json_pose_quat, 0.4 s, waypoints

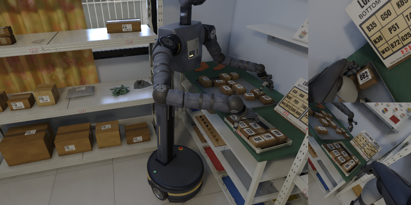R 559 -195 296, 3 13 -99, 23 96 14, 96, tips 15 -12 123, 21 106 124, 4 106 125, -13 107 122, -28 104 102. L 451 577 128, -2 -4 -100, -53 -84 4, 85, tips 15 3 124, 21 -97 125, 4 -96 125, -13 -97 122, -27 -95 107. Base. Camera 807 -1077 940, -60 61 -52, 73 68 -4
{"right": {"position": [0.559, -0.195, 0.296], "rotation": [0.007, 0.115, 0.991, 0.069], "gripper": 0.096, "thumb": [0.015, -0.012, 0.123], "index": [0.021, 0.106, 0.124], "middle": [0.004, 0.106, 0.125], "ring": [-0.013, 0.107, 0.122], "little": [-0.028, 0.104, 0.102]}, "left": {"position": [0.451, 0.577, 0.128], "rotation": [0.021, 0.960, -0.278, -0.007], "gripper": 0.085, "thumb": [0.015, 0.003, 0.124], "index": [0.021, -0.097, 0.125], "middle": [0.004, -0.096, 0.125], "ring": [-0.013, -0.097, 0.122], "little": [-0.027, -0.095, 0.107]}, "base": [0.000, 0.000, 0.000]}

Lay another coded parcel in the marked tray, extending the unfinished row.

{"left": {"position": [0.397, 0.674, 0.094], "rotation": [0.002, 0.961, -0.275, -0.001], "ring": [-0.013, -0.098, 0.122], "little": [-0.028, -0.098, 0.105]}}
